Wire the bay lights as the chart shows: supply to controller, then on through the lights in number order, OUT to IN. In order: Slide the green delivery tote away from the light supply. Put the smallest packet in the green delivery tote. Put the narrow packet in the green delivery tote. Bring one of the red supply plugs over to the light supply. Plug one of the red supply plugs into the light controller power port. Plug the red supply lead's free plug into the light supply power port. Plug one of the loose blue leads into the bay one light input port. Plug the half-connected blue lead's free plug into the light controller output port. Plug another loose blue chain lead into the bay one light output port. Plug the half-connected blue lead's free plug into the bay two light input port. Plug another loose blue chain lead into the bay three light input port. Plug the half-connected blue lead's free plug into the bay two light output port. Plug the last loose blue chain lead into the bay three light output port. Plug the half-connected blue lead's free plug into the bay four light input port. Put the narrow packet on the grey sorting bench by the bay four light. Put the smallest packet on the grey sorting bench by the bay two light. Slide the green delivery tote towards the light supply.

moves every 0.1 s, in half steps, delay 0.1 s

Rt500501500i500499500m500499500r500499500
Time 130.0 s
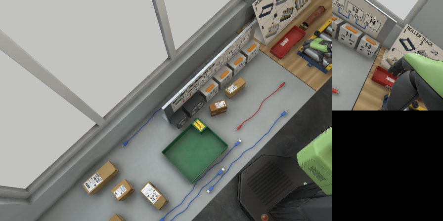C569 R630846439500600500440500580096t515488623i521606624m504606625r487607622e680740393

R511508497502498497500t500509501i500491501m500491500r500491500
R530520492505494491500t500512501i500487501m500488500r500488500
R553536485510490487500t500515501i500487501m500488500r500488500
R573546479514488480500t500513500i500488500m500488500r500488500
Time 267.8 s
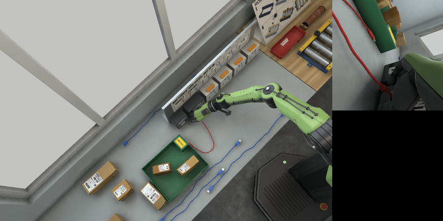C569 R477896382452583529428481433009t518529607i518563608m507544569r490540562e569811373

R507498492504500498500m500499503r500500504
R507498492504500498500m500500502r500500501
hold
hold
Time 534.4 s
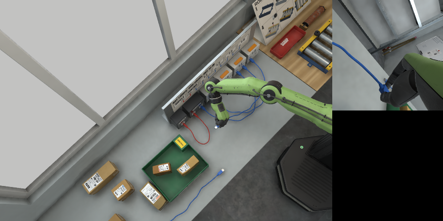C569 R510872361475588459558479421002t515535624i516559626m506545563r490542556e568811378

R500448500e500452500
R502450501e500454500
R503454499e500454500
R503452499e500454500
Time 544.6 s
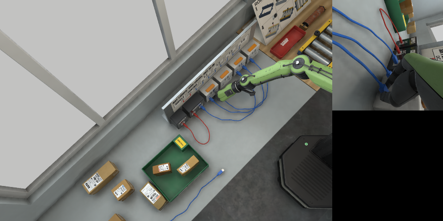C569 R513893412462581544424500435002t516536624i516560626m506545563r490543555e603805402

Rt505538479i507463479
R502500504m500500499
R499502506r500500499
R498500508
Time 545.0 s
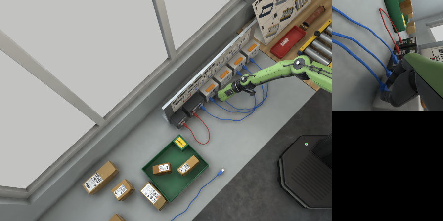C569 R513893412461581544424499435000t516537624i516560626m506545563r490543556e603805401

R497500510502502501500
R497502512
R496502514
R496502514501500503500
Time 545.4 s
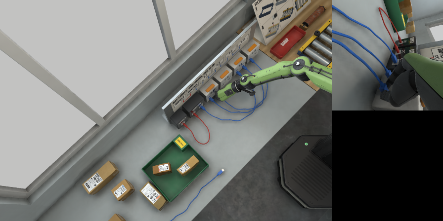C569 R512893412461581544424499435000t516537624i515560626m506545563r490543555e603806401

R495500516
R494500518
R492502516502502501500
R491502518
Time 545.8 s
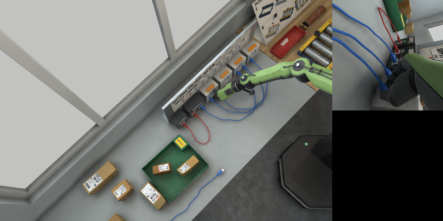C569 R512893413459580544424497435000t517538624i516560626m506545563r490543555e603807399

R490502520503502502500t503536480i508462479
R489502522t503536481i508461478
R491500523
hold
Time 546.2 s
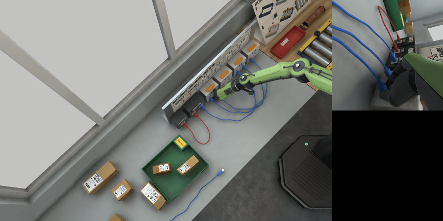C569 R511893414459580544424497435000t518538624i516560626m506545563r490543555e602808400

hold
R495502516
hold
R495502516502504501500
hold
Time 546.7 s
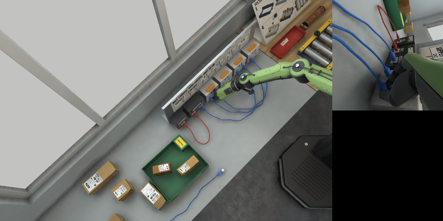C569 R511893414459580544424497435000t519537624i516560626m506545563r490543555e602808400

hold
R496502511
R497502505501502498500
R501502503
R502502501501500498500
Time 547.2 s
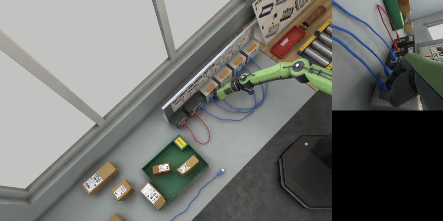C569 R511893414459580544424497435000t518537624i516560626m506545563r490543555e602808400

R504500500501500498500
R505500499
R504500500501502498500
hold
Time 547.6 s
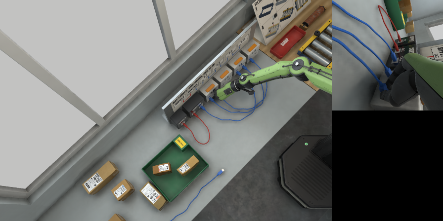C569 R511893414460580544424498435000t517537624i515560626m506545563r490543555e603807401

hold
R503500499t503528487i506469485
Rt501510497i502489497
Rt500499500i500501500
Rt500498500i499502500
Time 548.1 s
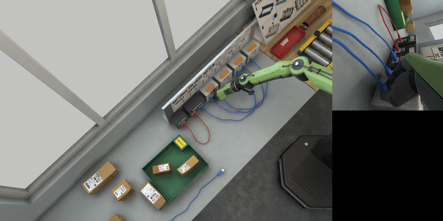C569 R511893414461580545424499435002t516536624i516561626m506545563r490543555e602807401

Rt500497499i499503499
Rt500497499i499503499
Rt500496500i500502499m500499505r500498504
Rt499497501i500500499m500499504r500497506
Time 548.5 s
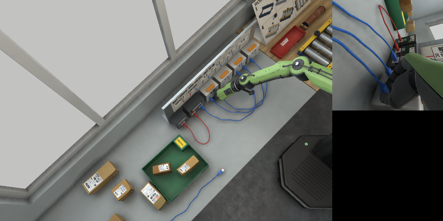C569 R512893414461580545424499436007t516533623i515565626m506545563r490543556e603807401

Rt499498501i500498500m500499508r500498508
hold
R500496500m500501504r500500504
R500484500497500498500m500500502
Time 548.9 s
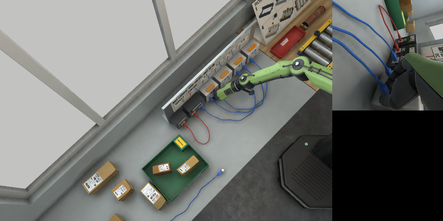C569 R512893414461580545424499436009t515530624i515564626m506543571r490540564e603806401

R502470501496500495500m500500502
R504456498494498490500m500500502r500500501
R505454491494502487500m500500502
R499468478497514493500
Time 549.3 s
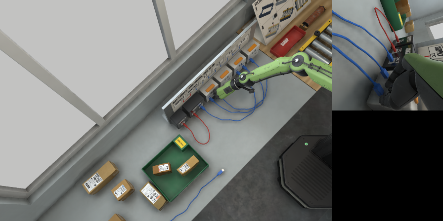C569 R512887413465583542424501435009t515530624i515564626m507543573r490540566e600795406

R493488468505528503500
R495498469508534510500
R495498476507536511500
R500498484507538511500
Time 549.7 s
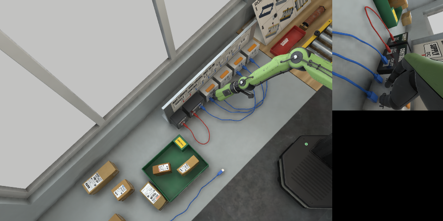C569 R511884408472582550413500451008t515530624i515564626m507543574r490540566e599795405

R503502488507540509500
R504502489507538509500
R506502490506538506500
R508500491505540503500
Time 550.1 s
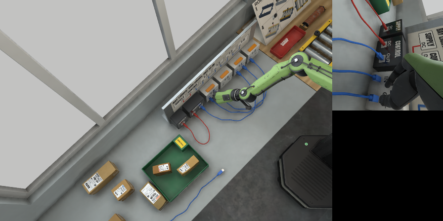C569 R512884406482578560403496476008t515530624i515564626m507543574r490540566e600803402

R512500491505540503500
R515500490504540500500
R520498491504540498500
R522498490505540496500
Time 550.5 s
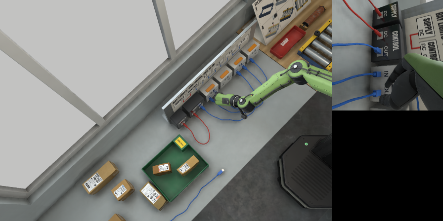C569 R516885404500576565400496505008t515530624i515564626m507543574r490540566e600812395

R523498488503540495500
R527498486501540494500
R530498485501540494500
R534498486501538494500
